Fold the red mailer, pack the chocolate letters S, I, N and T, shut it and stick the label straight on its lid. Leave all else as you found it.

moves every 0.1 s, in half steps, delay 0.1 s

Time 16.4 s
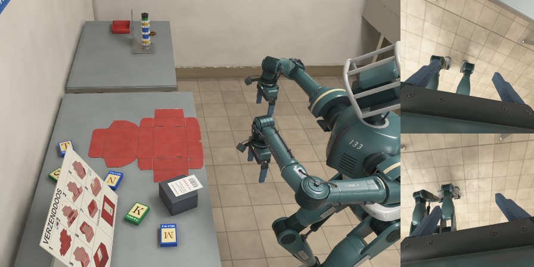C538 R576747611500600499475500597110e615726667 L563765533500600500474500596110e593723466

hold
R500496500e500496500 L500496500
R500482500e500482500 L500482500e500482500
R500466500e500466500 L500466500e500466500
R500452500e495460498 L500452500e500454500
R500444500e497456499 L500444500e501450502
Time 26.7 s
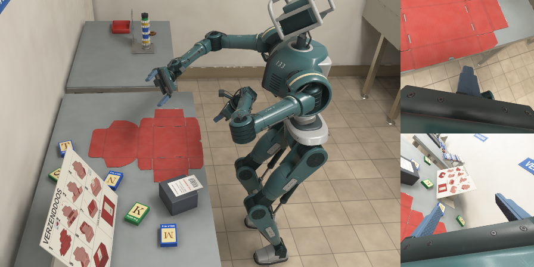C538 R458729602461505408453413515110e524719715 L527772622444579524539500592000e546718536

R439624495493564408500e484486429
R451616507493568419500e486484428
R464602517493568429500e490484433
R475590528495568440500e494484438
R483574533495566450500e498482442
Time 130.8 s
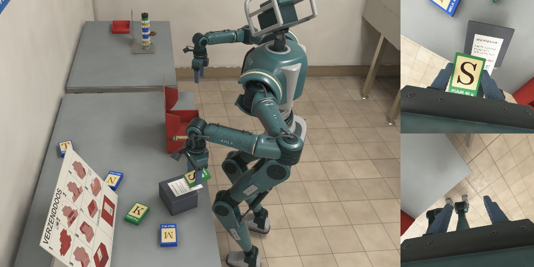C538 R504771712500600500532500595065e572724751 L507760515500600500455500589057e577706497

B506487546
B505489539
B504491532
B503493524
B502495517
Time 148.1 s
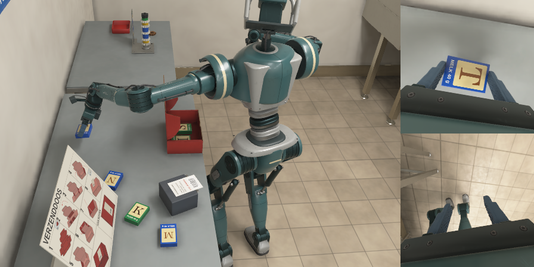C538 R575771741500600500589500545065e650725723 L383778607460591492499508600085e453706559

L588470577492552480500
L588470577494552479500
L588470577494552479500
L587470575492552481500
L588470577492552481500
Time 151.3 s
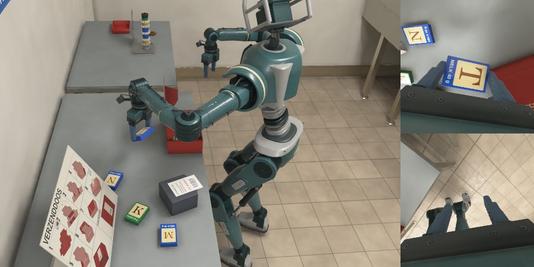C538 R517771727500600500548500587065e589725754 L451760575499600499548501588085e501705519

B498488569
B498490562
B499491554
B499493546
B499494536
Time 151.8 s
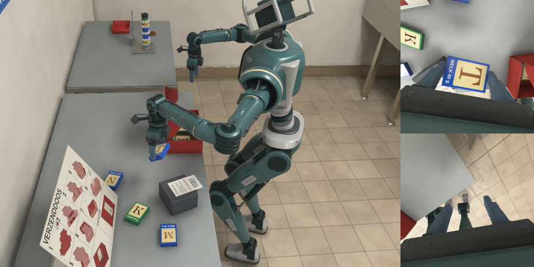C538 R498771712500600500526500597065e561725756 L470760549499600499526501597085e532705506

B499496526
B500497515
hold
hold
hold
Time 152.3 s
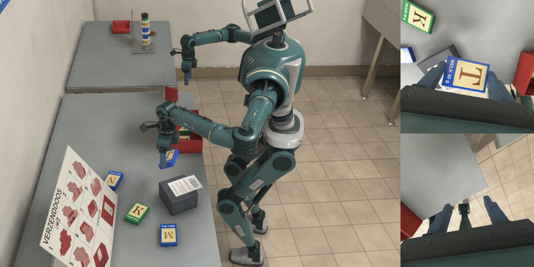C538 R492771706500600500518500598065e551725755 L478760541499600499518501598085e543705504

hold
hold
L503496514501506502500
L507490532503512503500
L513476559507524508500
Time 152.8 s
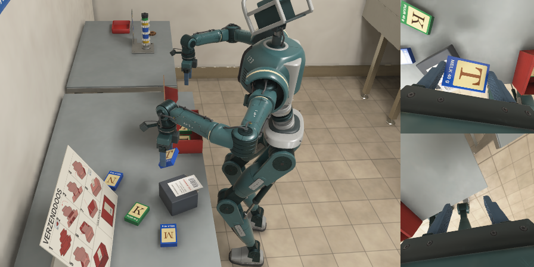C538 R492771707500600500518500598065e551725755 L478759543499600500520501598085e543705504

L520464580511532511500
L528454594513538512500
L529446598513542512500
L533442601513544512500
L533442601513542512500
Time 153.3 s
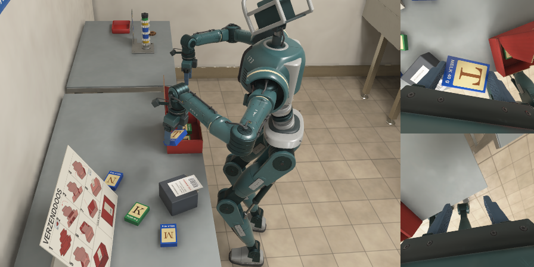C538 R492771707500600500518500598065e551725755 L484748565490599511550495586085e541704504

L534450603513540512500
L532456606513538510500e452486524
L529472609513538510500e445484529
L527488612513538510500
L522514612513536510500
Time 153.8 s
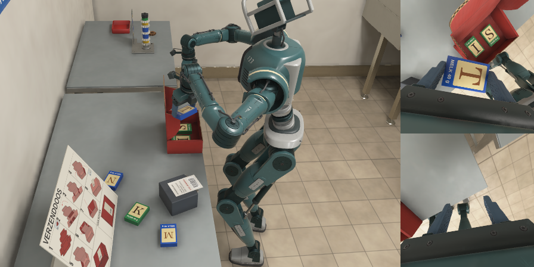C538 R492771707500600500518500598065e551725755 L493738593487596526578493562085e530701510

L516536608513536510500
L509558600511534511500
L503574592510534509500
L500586584512534508500e455540544
L494592576512532508500e465546540
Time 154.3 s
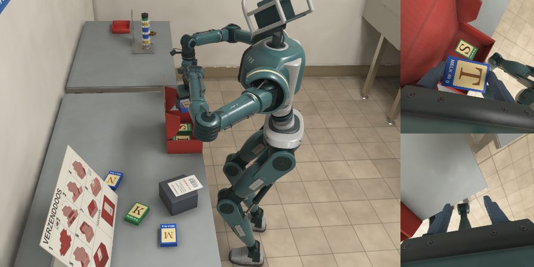C538 R492771707500600500518500598065e551725755 L496750619490591539594496534085e513706522

L492594564510530509500e472550537
L490590554510526509500e479546534
L490572539507520506500e486538525
L493548525504512505500
L496524510
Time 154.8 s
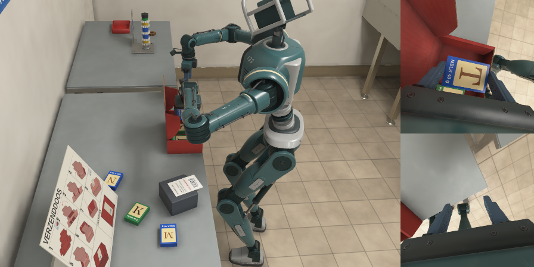C538 R492771707500600500518500598065e551725755 L494771634495587548599500511085e506717532

L498508501
L499500498500500500500
L499500498
hold
hold
hold
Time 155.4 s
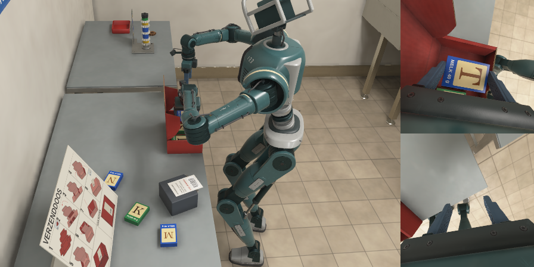C538 R492771707500600500518500598065e551725755 L494773634495587549600501510085e505718533

hold
L497498499
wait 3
L494510496
L486522493500502500500
L484542493
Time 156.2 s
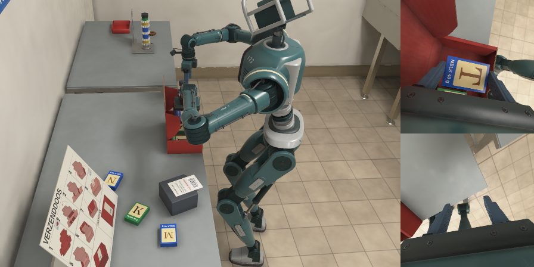C538 R492771707500600500518500598065e551725755 L493774634494587549599501510085e505719533

L489554500
L495560504
L498554505
L498540505
L499530503500500500511
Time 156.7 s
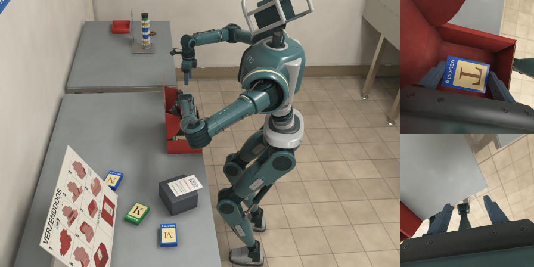C538 R492771707500600500518500598065e551725755 L490787634495587549600501509085e506725535

L500516500
L500510500
hold
hold
hold
L500496500
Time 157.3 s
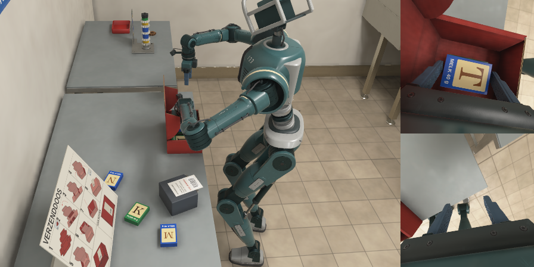C538 R492771707500600500518500598065e551725755 L490791634495587549600500509096e506727535

L499482498
L500462496500500500497
L503434490500498500500
L504410483500494500500e504454477
L509400468500486500497e513446464
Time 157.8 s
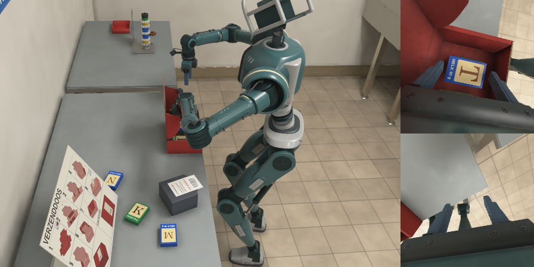C538 R492771707500600500518500598065e551725755 L491780633494587549599501510093e506723534

L512404454500476500500e527450454
L511406442501466502497e540452445
L507404432501460502500
L504406425500456500497
L497412419500454500500
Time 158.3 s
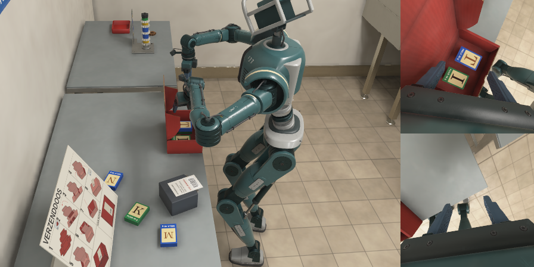C538 R492771707500600500518500598065e551725755 L493755619480587546593502537084e514710521

L487424410500452500497
L477436401500448500500
L462456397500444500497
L450476395500442500500
L440500397503440501500
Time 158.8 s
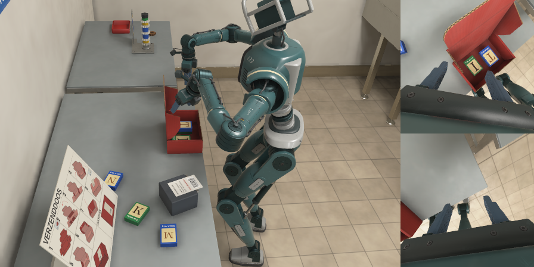C538 R492771707500600500518500598065e551725755 L487738594461586532567502575078e532703508

L431518401501438502500
L429534410500436500500
L427544422500434500500
L427552433500434500497
L426556442501434502500e457510517
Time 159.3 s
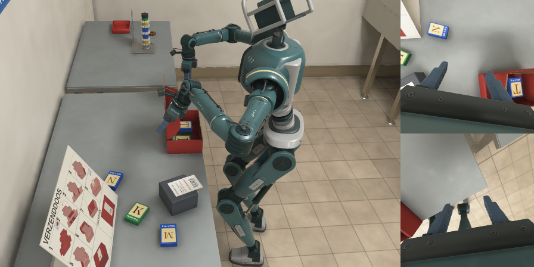C538 R492771707500600500518500598065e551725755 L469745570450586507515501599077e540705505

L427558448501434502500e446508526
L427558454501434502500
L429560460500434500500
L432560465500436500500
L430558472500434500500
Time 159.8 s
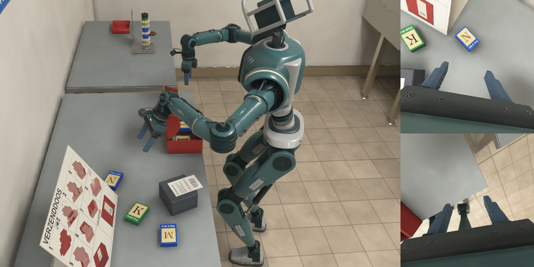C538 R492771707500600500518500598065e551725755 L451760557454586477457500590075e526708512

L430556477501434502500
L430554481501434502500
L431552485500436500500e430526583
L433546491502438499500e435518589
L437542493500442500500
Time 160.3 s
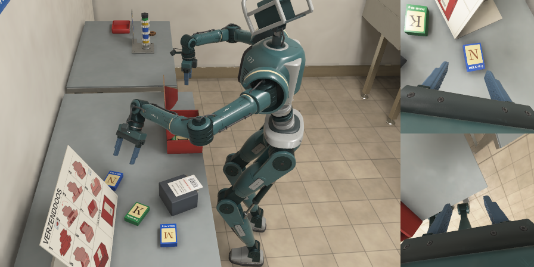C538 R492771707500600500518500598065e551725755 L433774551475586456413500550075e508715529

L450530499501456502500
L467520503501470502500
L482508503500486500500
L493502503500496500500
L499500503
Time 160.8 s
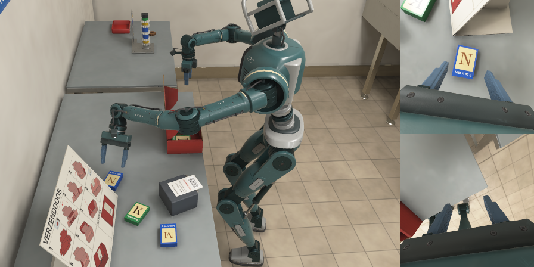C538 R492771707500600500518500598065e551725755 L424780550489586450402500522075e498719548

hold
L500502500
L501514491
L501528482
L500546470500498500500
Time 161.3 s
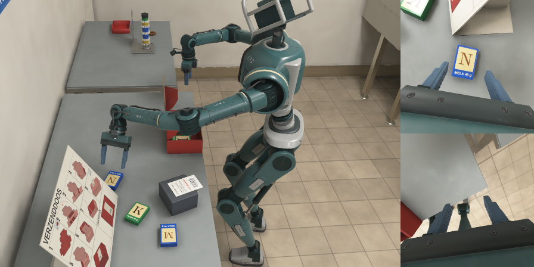C538 R492771707500600500518500598065e551725755 L424781549488586450403500522075e498720548

L499560461
L498558464
L498542475
L497522488
L498508496
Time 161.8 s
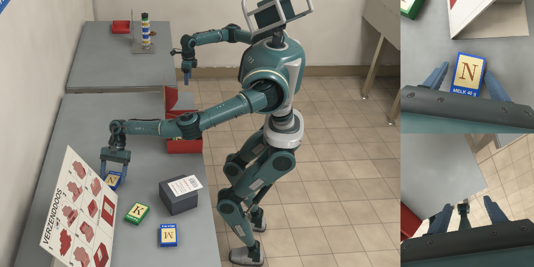C538 R492771707500600500518500598065e551725755 L424794541489586450402500521075e499725549

hold
L500500500500500500497
hold
hold
L500498500500500500497
hold
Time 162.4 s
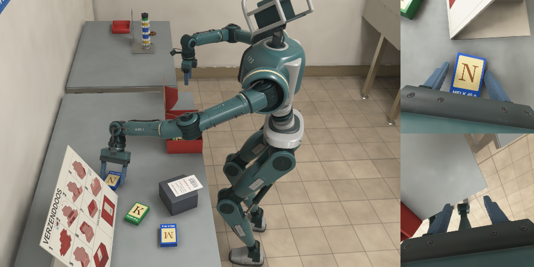C538 R492771707500600500518500598065e551725755 L423794541489586450402500521072e499726549

L500500500500500500497
hold
L500500500500500500497
hold
L500500500500500500497
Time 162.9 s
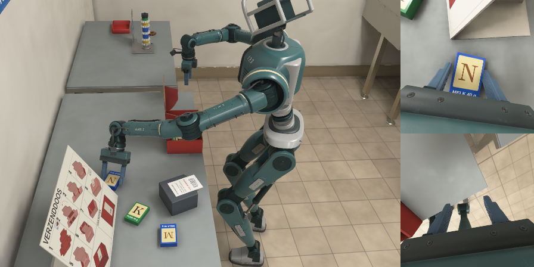C538 R492771707500600500518500598065e551725755 L423794541489586450402500521063e499726549

hold
L500500500500500500497
hold
L500500500500500500497
hold
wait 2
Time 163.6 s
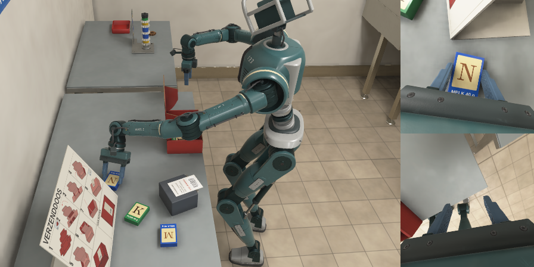C538 R492771707500600500518500598065e551725755 L423794541489586450402500521057e499726549

hold
R500490489498494501485 L500484500
R496478476498486501500 L501466502
R494458453497476503500 L510448503500504500500
R492442432496466506500 L524440501500510500500e518466443
R490430418494456507500 L545430503500518500500e536456418
R490426411492452506500e442466463 L564424508500526500500
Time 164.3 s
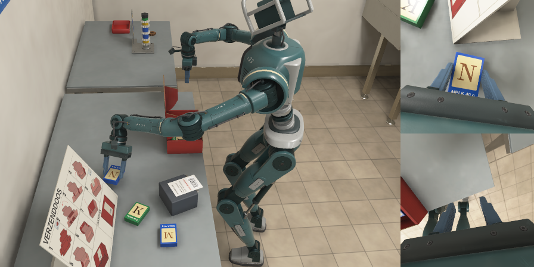C538 R491763697497600498502502600050e545723752 L426785542487586451403500525057e501721542

R487424410492450506500e441452461 L578420516500532500500
R485426411492450507500e445444460 L581420519500532500500
R483426410492450507500e447444455 L582418525500532500500
R481428411492450507500e448450446 L580420532499532498500
R478428410492448506500 L581422538499530498500
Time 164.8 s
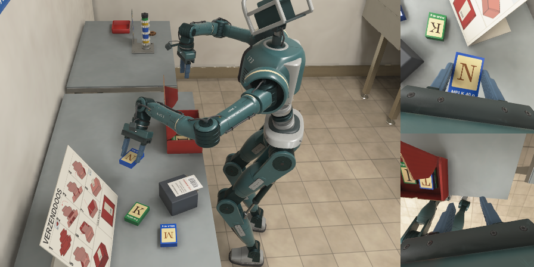C538 R488744674494599490458507590050e531712741 L445764546474586456413499550057e515711521

R477430406490446506500 L581424545499530498500
R472432406490446508500 L579426550499530498500
R471436404490444508500 L579430556499530498500
R466444401490442508500 L576434564499528498500
R464454396490442508500 L574438571499528498500
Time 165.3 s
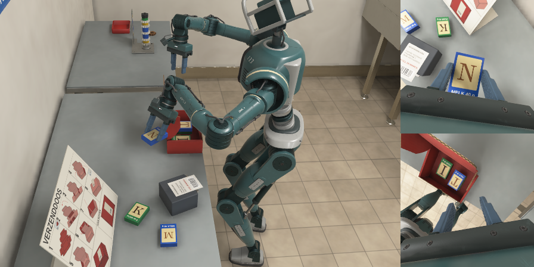C538 R482725649495598480420508559050e518702722 L465745558463585464430500571057e524705513

R462468392491442510500 L573444578499526498500e473474520
R463484390491442510500 L573452583501526497500e466458529
R468500394490444508500 L570462592501526497500e458438541
R476510404490450508500 L566472598499526498500e452424556
R485512431492462507500 L561490602499524498500e449420571
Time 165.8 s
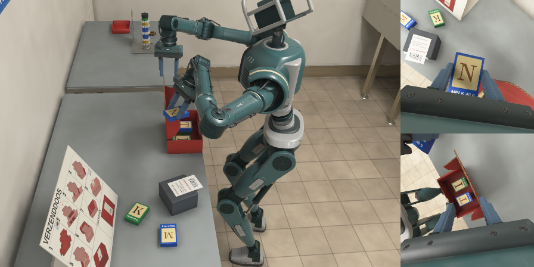C538 R474718621501596472401504510050e511696695 L484731578456586474449500586057e517696519

R491510458495476504500 L554508601499522498500e452420582
R494506481 L541532595501520497500e458430587
L530552585501520497500e457462585
R498502501499500503500 L517574569502520499500e457502574
L506592556502520499500
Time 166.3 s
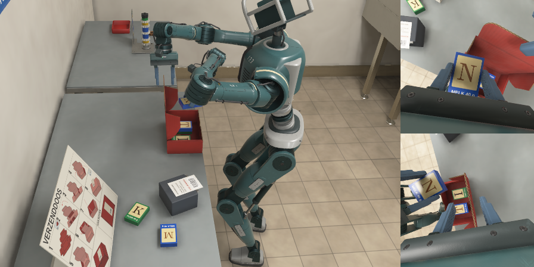C538 R472720611504595469400501490050e511696685 L497735602452586482467501594057e505679540

R500500500500500500500 L496606538501520497500
L488612522499518498500
L481618508500518500500
L478616500502518499500
L481606495502514499500
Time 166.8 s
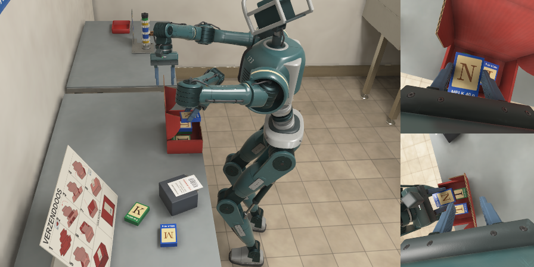C538 R472721611504595469400501490050e511696685 L495762611450586490483501599057e496693549

L482594492500508500500
L487578495
L490562497
L496546500
L497530499500500500511
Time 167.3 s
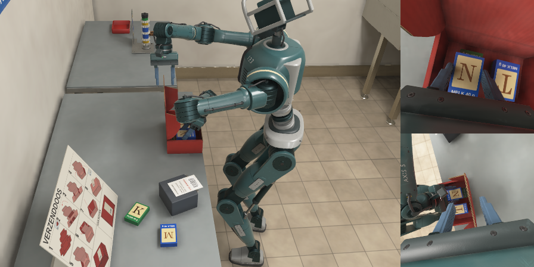C538 R472721611504595469400501490050e511696685 L491786610450586494490501599057e496708548

L498516501
hold
hold
hold
R500500500
L500496500
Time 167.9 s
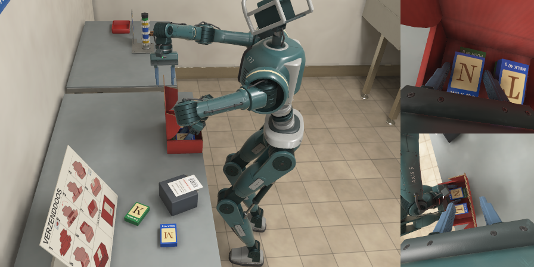C538 R472721611504595469400501490050e511696685 L491790610450586494490501599068e496711549

L502484499e499486498
L504466498e500476496
L508442499504502498500e505460485
L513428495506502493497
L517436484515502483500
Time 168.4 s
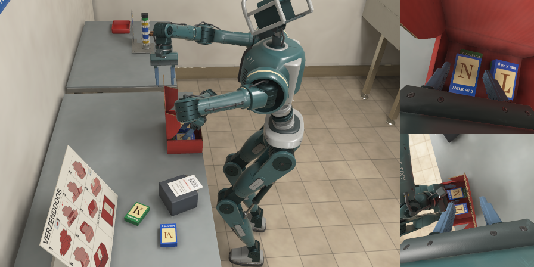C538 R471721611504595469400501490050e511696685 L492781609450587496490500600068e496706547

L522452474526504474500
L528462463538506465497
L530466453542506461500
L529468443547506461497
L523472434547506466500
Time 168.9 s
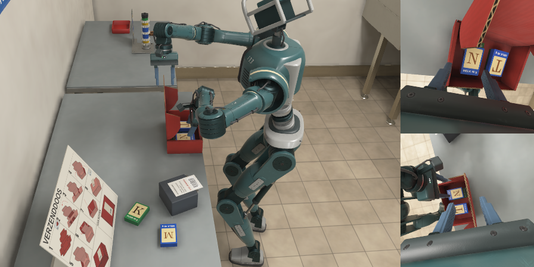C538 R471721611504595469400501490050e511696685 L499769600476594523491474596059e517700519

L511482431545504473497
L496492428543502478500
L476508432540504486497
L458522439536504492500
L439532451531506502497
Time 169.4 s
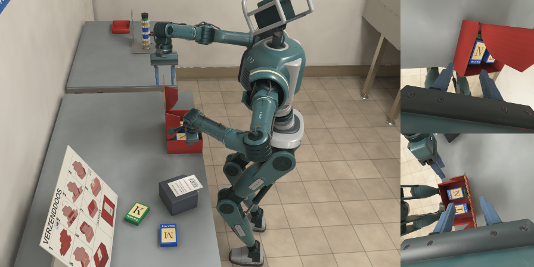C538 R472721611504595469400501490050e511696685 L498767583495581559486441580053e553707501

L429536464528506510500
L440528479520504511497
L456516492511504511500
L478506498506502508497
L492502501502500504500
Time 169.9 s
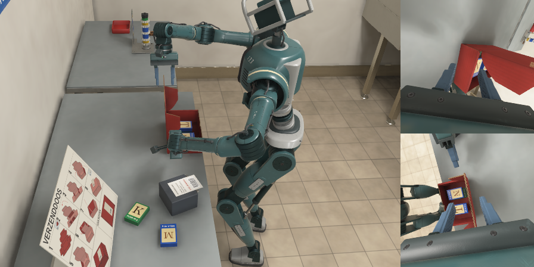C538 R471721611504595469400501490050e511696685 L483774576493568573493427567044e548707502

L500500500500500500497
hold
L500500500500500500497
hold
L500500500500500500497
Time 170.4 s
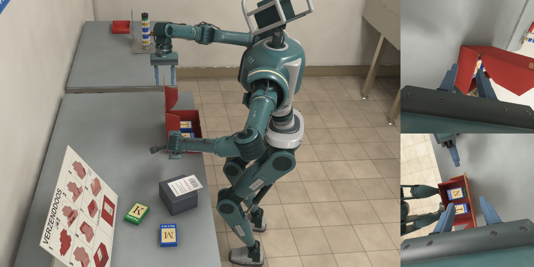C538 R471721611504595469400501490050e511696685 L483774576492567573494426567038e547707502

hold
L500500500500500500497
hold
L500500500498500501497
hold
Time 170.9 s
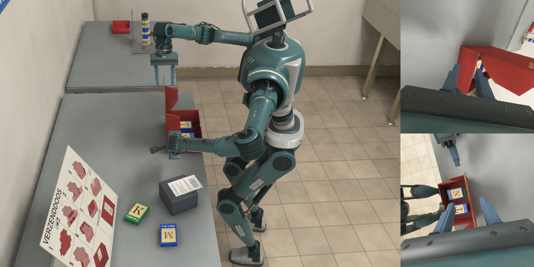C538 R471721611504595469400501490050e511696685 L483774576492567573494426567029e547707502

L500500500500500500497
hold
L500500500500500500497
L501500502
L501500502500500500497
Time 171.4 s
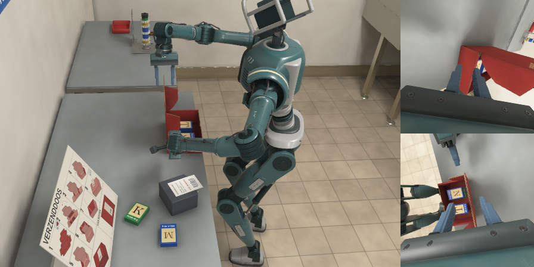C538 R471721611504595469400501490050e511696685 L483774576492568573494427568023e547707502

hold
L500500500500500500497
hold
L500500500500500500497
hold
